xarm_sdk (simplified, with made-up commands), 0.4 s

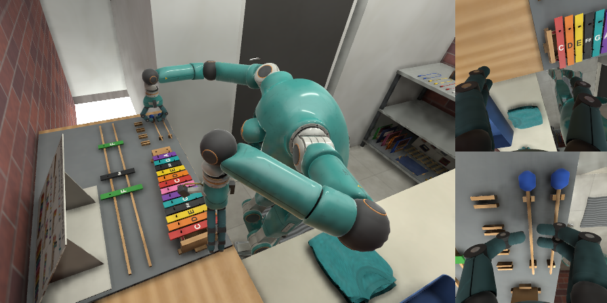R 562 -344 871, 1 0 -100, -95 -32 -1, 16, tips 0 -17 129, 12 16 130, -12 16 131. L 339 402 1080, 0 0 -100, 0 -100 0, 126, tips 0 75 145, 12 -74 147, -12 -74 147. Base. Camera 396 797 1646, -14 -75 -65, -99 12 8
right.set_servo_cartesian([561.6, -343.8, 870.8, -179.2, -0.1, -71.6])
right.set_gripper_position(108)
right.move_thumb(0.0, -17.1, 129.1)
right.move_index(11.5, 16.0, 130.4)
right.move_middle(-11.5, 16.0, 130.5)
left.set_servo_cartesian([339.5, 402.0, 1080.5, 180.0, 0.1, 0.1])
left.set_gripper_position(850)
left.move_thumb(0.0, 75.1, 145.4)
left.move_index(11.5, -74.1, 146.5)
left.move_middle(-11.5, -74.1, 146.5)
base.move(0.0, 0.0, 0.0)

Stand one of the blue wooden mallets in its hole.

right.set_servo_cartesian([562.2, -345.7, 852.6, -179.2, -0.1, -71.6])
right.set_gripper_position(110)
right.move_thumb(0.0, -17.3, 129.3)
right.move_index(11.5, 16.3, 130.5)
right.move_middle(-11.5, 16.2, 130.7)
left.set_servo_cartesian([339.5, 402.1, 1080.3, 180.0, 0.2, 0.1])
